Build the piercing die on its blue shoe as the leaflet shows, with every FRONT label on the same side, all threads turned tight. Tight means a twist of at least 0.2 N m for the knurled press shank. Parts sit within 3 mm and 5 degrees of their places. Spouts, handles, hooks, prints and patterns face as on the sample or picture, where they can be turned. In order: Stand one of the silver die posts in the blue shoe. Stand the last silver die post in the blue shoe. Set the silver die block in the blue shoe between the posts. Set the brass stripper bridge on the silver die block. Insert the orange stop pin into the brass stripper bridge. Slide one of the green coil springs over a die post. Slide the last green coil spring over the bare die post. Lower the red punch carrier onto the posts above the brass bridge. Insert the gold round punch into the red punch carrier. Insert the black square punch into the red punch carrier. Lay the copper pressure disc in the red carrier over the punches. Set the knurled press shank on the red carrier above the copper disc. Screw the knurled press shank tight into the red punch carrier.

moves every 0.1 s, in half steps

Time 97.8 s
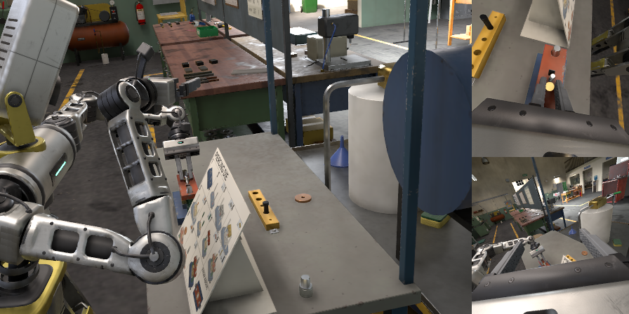C522 R462559516532507594594504467110e459614425 L450654595513574434402500480027e374596618

hold
hold
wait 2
L500482500
L503462500
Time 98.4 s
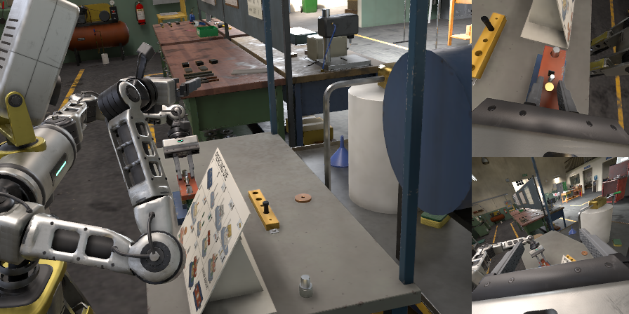C522 R462559517532507594594505467110e459614425 L450653595513574434402500480027e374596618

L520452491
L542456480500500500503
L567484469
L586514461
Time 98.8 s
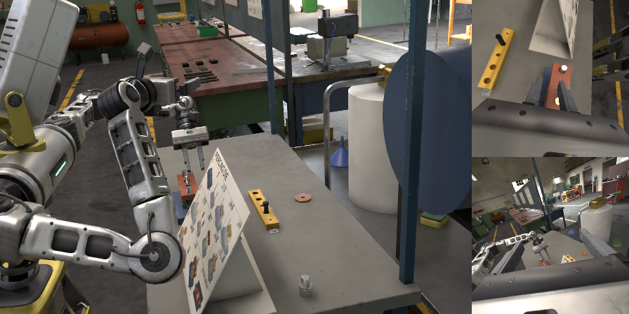C522 R462559517532507594594504467110e459614425 L461645590513574434402500480030e381595618

Re500502500 L594528458e594490492
L594528458
L593524459
L591530458500500500504
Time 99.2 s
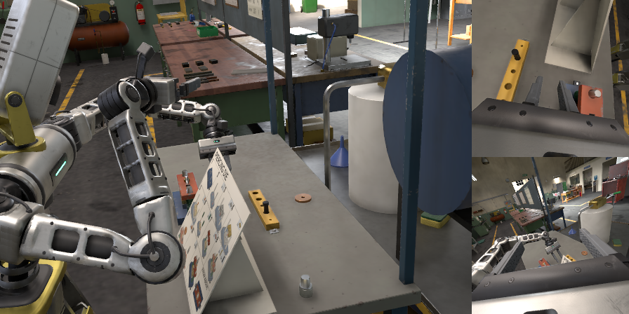C522 R462559517532507594594504467110e459614425 L482651581513574434402499481032e402594615

L594528458
L594528458
L587526460
L579524464
